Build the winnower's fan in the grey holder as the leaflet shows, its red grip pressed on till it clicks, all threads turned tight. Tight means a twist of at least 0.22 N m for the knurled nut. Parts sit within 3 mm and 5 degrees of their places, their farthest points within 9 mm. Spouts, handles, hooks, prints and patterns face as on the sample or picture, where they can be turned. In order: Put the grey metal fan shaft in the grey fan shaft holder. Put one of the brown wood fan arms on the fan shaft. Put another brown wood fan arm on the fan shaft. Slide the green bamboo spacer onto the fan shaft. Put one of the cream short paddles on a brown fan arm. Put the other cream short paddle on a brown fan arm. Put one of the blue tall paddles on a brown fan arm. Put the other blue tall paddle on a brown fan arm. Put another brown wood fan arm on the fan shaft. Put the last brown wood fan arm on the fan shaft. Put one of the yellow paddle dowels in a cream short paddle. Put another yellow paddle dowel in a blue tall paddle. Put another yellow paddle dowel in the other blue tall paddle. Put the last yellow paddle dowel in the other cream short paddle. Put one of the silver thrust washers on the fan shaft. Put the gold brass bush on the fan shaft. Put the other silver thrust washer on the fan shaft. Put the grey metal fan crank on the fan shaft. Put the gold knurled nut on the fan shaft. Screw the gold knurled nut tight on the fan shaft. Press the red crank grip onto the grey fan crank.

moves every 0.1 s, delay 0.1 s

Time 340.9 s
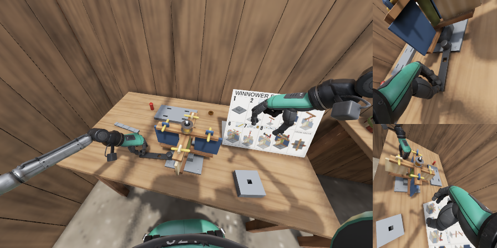C547 R567573319500600500431500573050t515514624i524579625m506579625r490540566l478539559e622564239 L444638330499600501415500447000t515461624i524449625m507447625r490460564l479461557e387567248 E497541

Lr500500497
Lr500500497l500500498
hold
Lr500499497l500499498
L497499502
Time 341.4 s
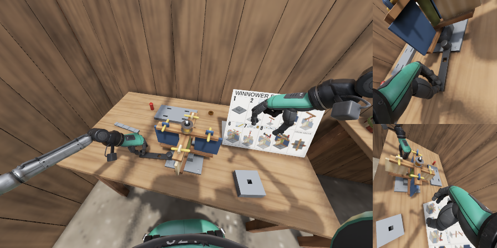C547 R567573319500600500431500573050t515514624i524579625m506579625r490540566l478539559e622564239 L444638331499600501415500447000t515461624i524448625m507447625r490460560l479461554e387567248 E497541

L493499504
L489499507i499504499m499504498r500499499l500499499
L487499508
L486499508
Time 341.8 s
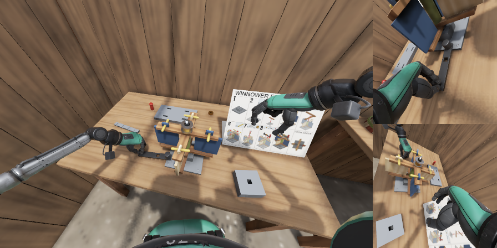C547 R567573319500600500431500573050t515514624i524579625m506579625r490540566l478539559e622564239 L441637332499600501415500447000t515460624i524447626m506448625r490459557l479459552e387567249 E497541

L486500508i498506498r499499499l500499499
L486500508
L486500508r500499499
L486499508m500502499r500499499
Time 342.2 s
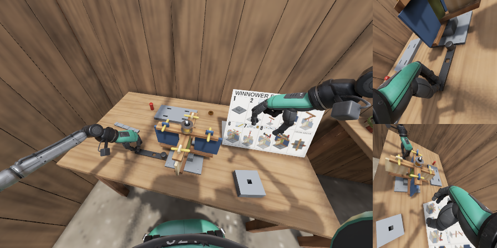C547 R567573319500600500431500573050t515514624i524579625m506579625r490540566l478539559e622564239 L435638336499600501415499447000t515458623i524449626m506449624r490458557l478458551e387567250 E497541

L486499509
L485499509
L484499508
L481499508
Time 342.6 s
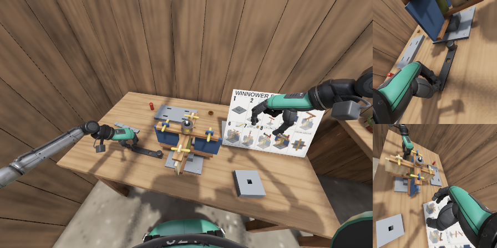C547 R567573319500600500431500573050t515514624i524579625m506579625r490540566l478539559e622564239 L429637339499600501415499447000t515457623i523449626m506449624r490457556l478458551e388567251 E497541

L480499509
L478499510500500500500
L478499509
L478499505
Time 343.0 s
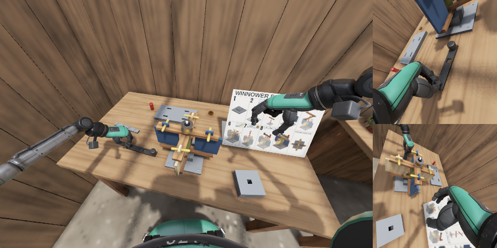C547 R567573319500600500431500573050t515514624i524579625m506579625r490540566l478539559e622564239 L421637343499600501415499447000t515457623i523449626m506449624r490457556l478458551e389567253 E497541

L477499501
L478499494
L480499488
L483500484
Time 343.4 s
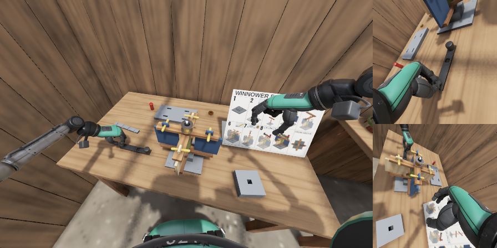C547 R567573319500600500431500573050t515514624i524579625m506579625r490540566l478539559e622564239 L412637342499600501415499447000t515457623i523449626m506449624r490457556l478458551e389567253 E497541

L485500481e488490485
L489500479
L492499477
L497500476
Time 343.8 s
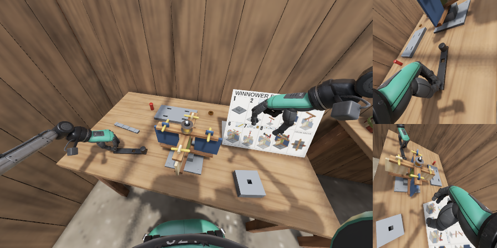C547 R567573319500600500431500573050t515514624i524579625m506579625r490540566l478539559e622564239 L407637335498600501415499447000t516457623i523449625m506450624r490457556l478458551e384563247 E497541

L499500476
L501500476
L503499477
L506499480t500496499i499504498m500502499
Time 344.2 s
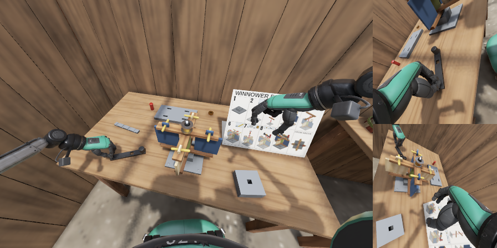C547 R567573319500600500431500573050t515514624i524579625m506579625r490540566l478539559e622564239 L407637325498600501415499447000t516456622i523449625m506450624r490457556l478458551e380559239 E497541

L508500482t500495498i499505498m500503499
L510499483t499496498i499504498m500502499
L511499484t499498499i499503499m500501500
L511499484
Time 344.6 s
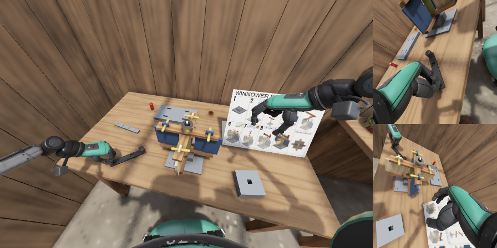C547 R567573319500600500431500573050t515514624i524579625m506579625r490540566l478539559e622564239 L410637317498600501415499447000t516456622i523451625m505451624r490457556l478458551e377554234 E497541

L511499485
L510500487
L507500490
L504500494
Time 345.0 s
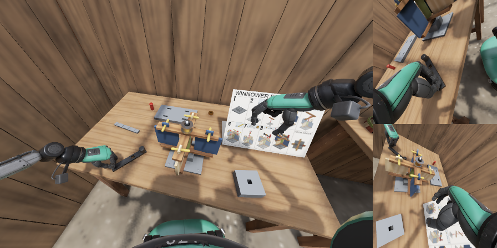C547 R567573319500600500431500573050t515514624i524579625m506579625r490540566l478539559e622564239 L414637312499600501415499447000t516456622i523450625m505452624r490457556l478458551e376550231 E497541

L502500497
hold
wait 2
Lt500499500i500502499m501498500r500500501l500500501
Lt499506501i500494500m501491501r500502503l500500503
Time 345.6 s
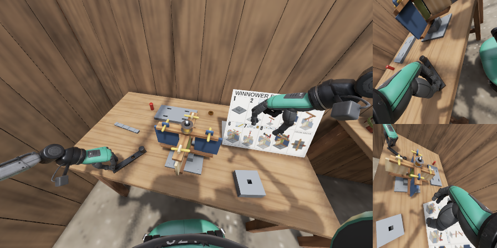C547 R567573319500600500431500573050t515514624i524579625m506579625r490540566l478539559e622564239 L415637311499600501415499447000t516457622i523450625m505452624r490457556l478458551e375549230 E497541

Lt499514502i501487501m501484502r500502505l500501505
L500499500t499516502i501485501m500483502r500502508l500502504
Li501487500m500485501l500501503
Li499490499m500489500r500500504
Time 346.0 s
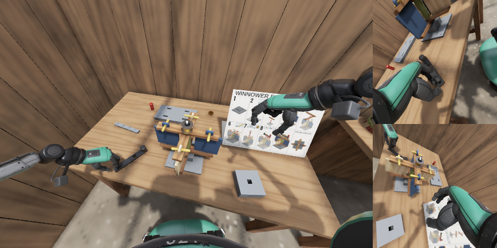C547 R567573319500600500431500573050t515514624i524579625m506579625r490540566l478539559e622564239 L415637311499600500415499447018t515471625i525438626m506437625r490460563l478460556e376549230 E497541

Li499492500l501500502
Li499494500m501496501
Li499497500r500500501
Li499499500m501500501l500501501
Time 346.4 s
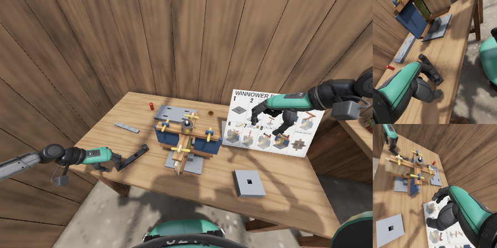C547 R567573319500600500431500573050t515514624i524579625m506579625r490540566l478539559e622564239 L415637311499600500415499447030t515474625i524429625m506429625r490460566l479460558e375549230 E497541

Lm501501501
Li499501501m501503501
Li499502501m501503500l501500501
L500498500i499502500m500504499
L500494500i499503500
L499488500m501504499
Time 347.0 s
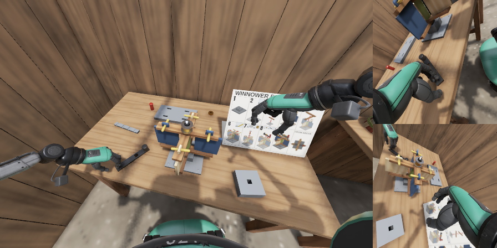C547 R567573319500600500431500573050t515514624i524579625m506579625r490540566l478539559e622564239 L415637311499600500415499447028t515474625i524431626m506431626r490460566l479461560e375549230 E497541

L499480500i499502500
L500477501m501504499
L501479503i499502500
L501483505
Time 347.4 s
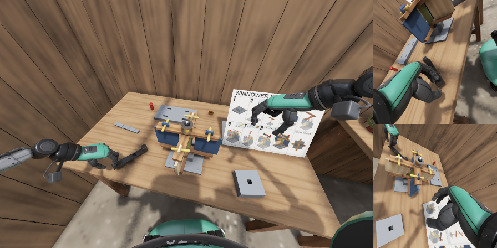C547 R567573319500600500431500573050t515514624i524579625m506579625r490540566l478539559e622564239 L415630311499600500415499447026t515474625i524433626m506433626r490460566l479461560e374545229 E497541

L502484509i499501500
L505487509i499501499
L510493507i499500499m501502499
L513499503
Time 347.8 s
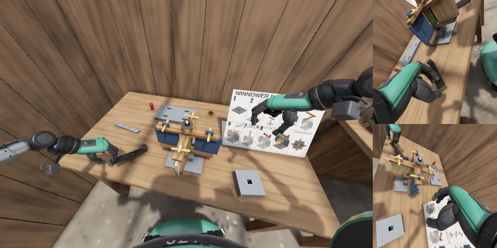C547 R567573319500600500431500573050t515514624i524579625m506579625r490540566l478539559e622564239 L416624314499600500415499447024t515474625i523436625m506435625r490460566l479461560e375544230 E497541

L512502503i500497500m501500499
L508502503
L504501502i500496501m501499500
Lm501499500
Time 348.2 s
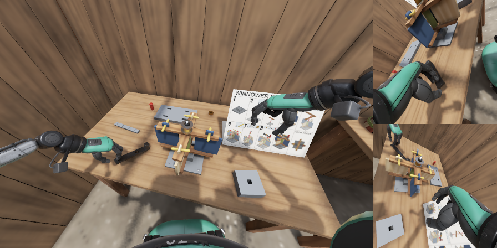C547 R567573319500600500431500573050t515514624i524579625m506579625r490540566l478539559e622564239 L420625315499600500415499447024t515474625i524435624m506434625r490460566l479461560e375547231 E497541

Li499497501
hold
Li499500500m500501500
Lt500501500i500497501
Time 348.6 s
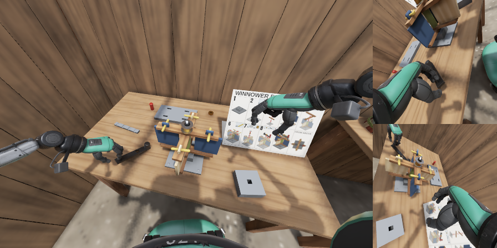C547 R567573319500600500431500573050t515514624i524579625m506579625r490540566l478539559e622564239 L420625315499600500415499447026t515473625i524433625m506433625r490460566l479461560e375547231 E497541

Lt499510502i499487503m499509494
Lt500524501i496474502m499522476
Lt500533499i492469499m500522461
Lt501528497i493475496m501512460
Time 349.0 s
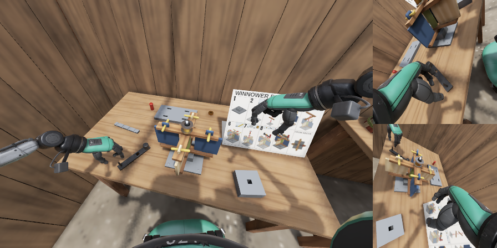C547 R567573319500600500431500573050t515514624i524579625m506579625r490540566l478539559e622564239 L420625315499600500415499447044t515490626i522413628m505450608r490460566l479461560e375547231 E497541

Li495487496m501501477
Lm501500489
hold
Lm500501498
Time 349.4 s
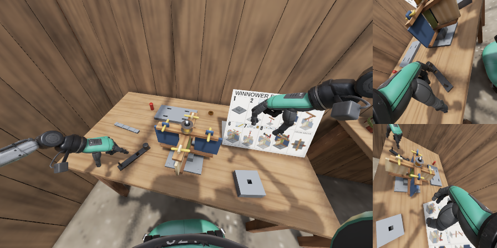C547 R567573319500600500431500573050t515514624i524579625m506579625r490540566l478539559e622564239 L420625315499600501415499447072t515512623i515395624m506456576r490460566l479461560e375547231 E497541

hold
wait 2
L502501501500503500500t500490501i500511502
L503502502500507500500t500485501i500517499
L504503503500509500500t500486498i500516496
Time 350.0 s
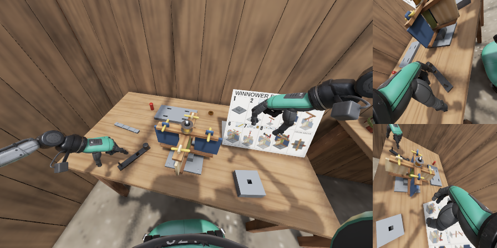C547 R567573319500600500431500573050t515514624i524579625m506579625r490540566l478539559e622564239 L421625316499600501414499449062t516506624i515402625m506456575r490460566l479461560e375548232 E497541

L504503504500510500500t499489493i500512489
L505504504500514500500t500488486i501511485
L506505505500517500500t500490485i501509488
L506507505500519500500t500496491i500503494
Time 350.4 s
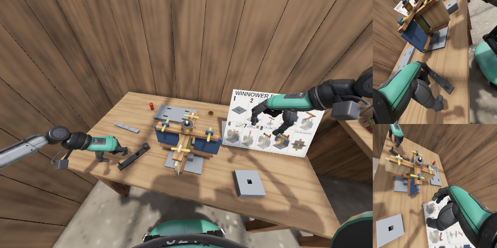C547 R567573319500600500431500573050t515514624i524579625m506579625r490540566l478539559e622564239 L423627317499600501406499465034t516488614i516422611m506456575r490460566l479461560e377553235 E497541

L506507504500520500500t500497496i499498500
L505508503500520500500t501493498i501505498m500500498r500500498l500500499e510513519
L505508503500520501500t500498499i500502500m500500499r500500499l500501500
L504508503500520501500t501496499i501504499l500500499
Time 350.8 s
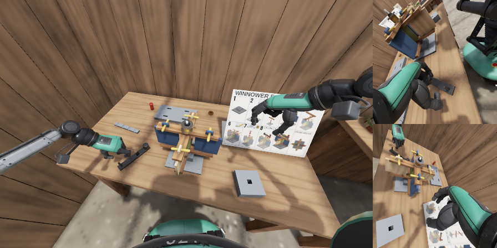C547 R567573319500600500431500573050t515514624i524579625m506579625r490540566l478539559e622564239 L425630319499600501400499492026t516481607i516425607m506456574r490460566l479461559e381560242 E497541

L504508502500520500500t500501500i500498501m500500501r500500501l500500501
L503507502500520500500i500499500
L504507502500520500500
L505504504500520500500
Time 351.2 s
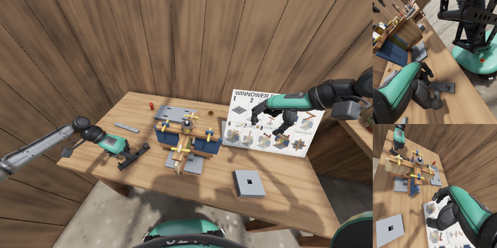C547 R567573319500600500431500573050t515514624i524579625m506579625r490540566l478539559e622564239 L426633320499600501402499521026t516482607i516425608m506456574r490460566l479461560e386565250 E497541

L506501506500520500500
L506499507500520501500
L507499507500520501500
L508499508500520500500
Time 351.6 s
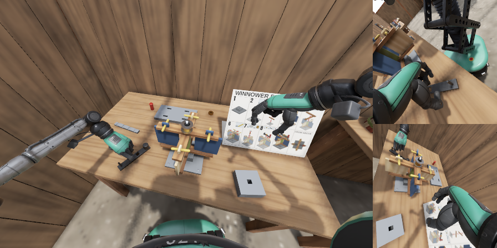C547 R567573319500600500431500573050t515514624i524579625m506579625r490540566l478539559e622564239 L428634322499600501412499547026t516482607i516425608m506456574r490460566l479461560e392568258 E497541

L508500508500519500500
L507501507500517500500
L506501506500514501500
L505501504500510501500
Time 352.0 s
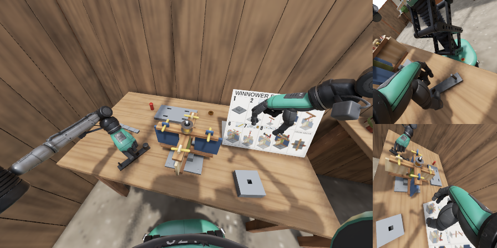C547 R567573319500600500431500573050t515514624i524579625m506579625r490540566l478539559e622564239 L431635326500600501427499569026t516482607i516425608m506456574r490460566l479461560e399569266 E497541

L503501502500506500500
L501501501500503500500
hold
hold
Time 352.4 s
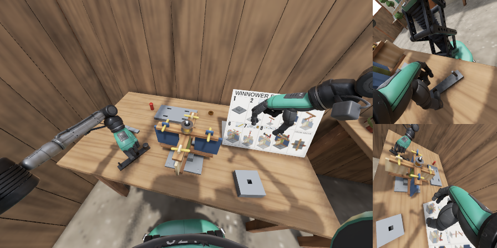C547 R567573319500600500431500573050t515514624i524579625m506579625r490540566l478539559e622564239 L432635327500600501433499574026t516482607i516425608m506456574r490460566l479461560e402569270 E497541

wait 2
L503500502500499500500
L506500505500497500500
L509499508499495500500
L510499510499494500500
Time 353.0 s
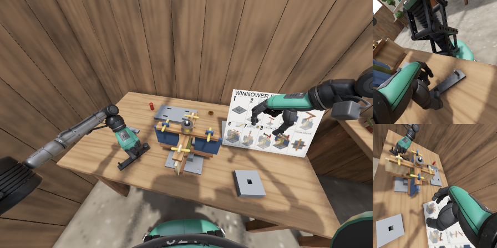C547 R567573319500600500431500573050t515514624i524579625m506579625r490540566l478539559e622564239 L434635328499600501431499572026t516482607i516425608m506456574r490460566l479461560e403569270 E497541

L509499509500495500500
L507500506500496500500
L504500503
hold
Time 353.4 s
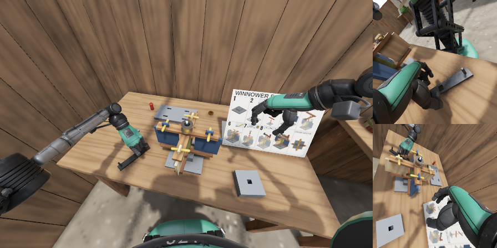C547 R567573319500600500431500573050t515514624i524579625m506579625r490540566l478539559e622564239 L437635331499600500426500568026t516482607i516425608m506456574r490460566l479461560e406569273 E497541

L500499501
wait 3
L499504500
L499509500
L500516499
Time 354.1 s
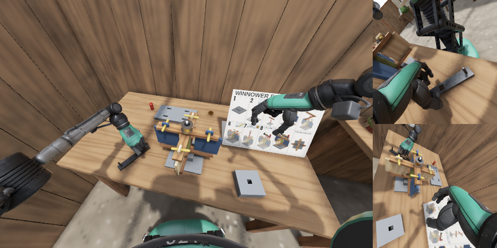C547 R567573319500600500431500573050t515514624i524579625m506579625r490540566l478539559e622564239 L437635332499600500426499568026t516482607i516425608m506456574r490460566l479461560e407569273 E497541

L500521500501500500500
L500522500
L500518500
L500512499
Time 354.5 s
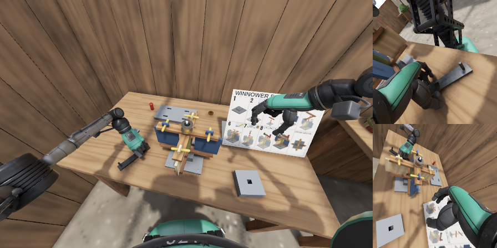C547 R567573319500600500431500573050t515514624i524579625m506579625r490540566l478539559e622564239 L437643332499600501426499567026t516482607i516425608m506456574r490460566l479461560e409571274 E497541

L500508500
hold
L500501500
hold
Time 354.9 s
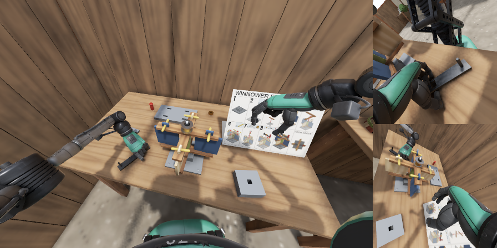C547 R567573319500600500431500573050t515514624i524579625m506579625r490540566l478539559e622564239 L437647332500600501426499567026t516482607i516425608m506456574r490460566l479461560e411572274 E497541

hold
Lt501495500i501505500
hold
Li500505500
Li500505500
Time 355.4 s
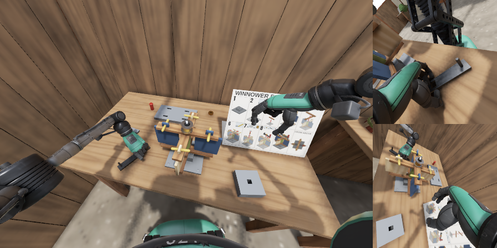C547 R567573319500600500431500573050t515514624i524579625m506579625r490540566l478539559e622564239 L437647332500600501426499568020t517478607i517429608m506456574r490460566l479461560e411572274 E497541

Li500505500
Lt500497500i501505500
Lt500496500i500500499
Lt500496500i500499500
Lt500494497i501508497m500500499r500500499l500500499
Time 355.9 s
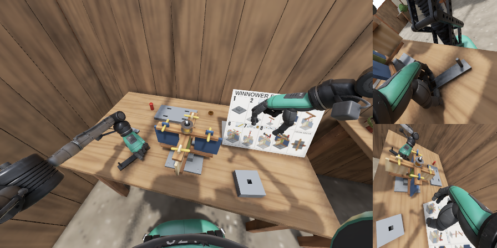C547 R567573319500600500431500573050t515514624i524579625m506579625r490540566l478539559e622564239 L437647332499600501426499567016t517475607i517433608m506456574r490460566l479461560e411572274 E497541

Lt501487494i503516493m500500497r500500497l500500497
Lt502481491i504521489l501500497
Lm500500497r500500497
Lt502479491i503521489m500500497r500500497l501499497
Lt501479490m500500497r500500497
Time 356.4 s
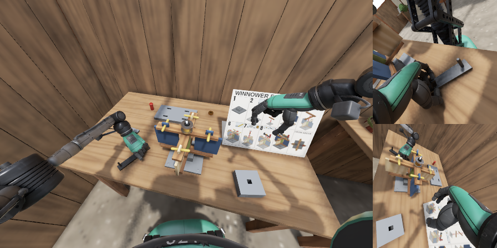C547 R567573319500600500431500573050t515514624i524579625m506579625r490540566l478539559e622564239 L437647332499600501426499567014t518475607i519434608m506456571r490460563l479461557e411572274 E497541

Lm500500497r500500497l500500498
Lm500500497r500500497l500500498
L500502500
Lm500500497r500499498l500499498
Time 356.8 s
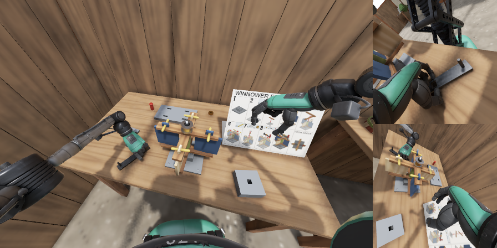C547 R567573319500600500431500573050t515514624i524579625m506579625r490540566l478539559e622564239 L437647332499600501426499567014t518474607i520435608m506456567r490460559l479460554e411572274 E497541

hold
hold
L500499500m500499498r499499499l500499499
L500497500
L500494500
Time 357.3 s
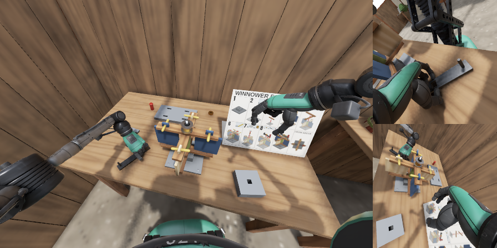C547 R567573319500600500431500573050t515514624i524579625m506579625r490540566l478539559e622564239 L437647332499600501426499567014t518474607i520435608m506456564r490459558l479459552e411572274 E497541

L500490500t501481490i501519489r500499499l500500499
L500487500t502479489i502520487
L500488500i499520487r500499499
L500489500t504479489r500499499
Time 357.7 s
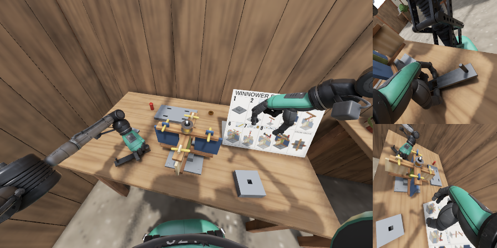C547 R567573319500600500431500573050t515514624i524579625m506579625r490540566l478539559e622564239 L437644331499600501426499568014t516474608i525435609m506455563r490458556l478458551e410572274 E497541

L500491500e496495500
Le497496501
hold
L500498499
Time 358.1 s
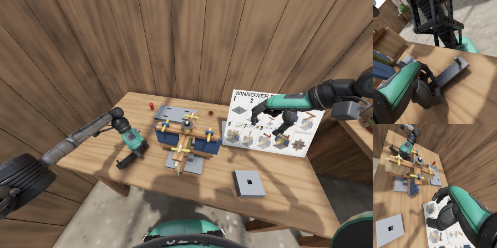C547 R567573319500600500431500573050t515514624i524579625m506579625r490540566l478539559e622564239 L437641332499600501426499567015t519475609i517435608m506455563r490457556l478458551e408571274 E497541

hold
hold
hold
hold
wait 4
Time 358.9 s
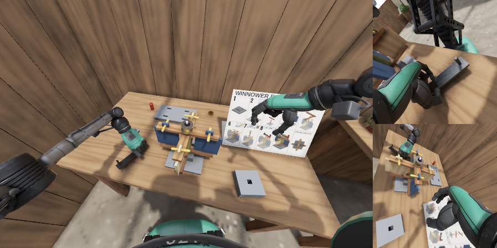C547 R567573319500600500431500573050t515514624i524579625m506579625r490540566l478539559e622564239 L437641331499600501426499567015t519475609i517435608m506455563r490457556l478458551e408570273 E497541

hold
Lt500478487i504520488
hold
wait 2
L500493500500499500500
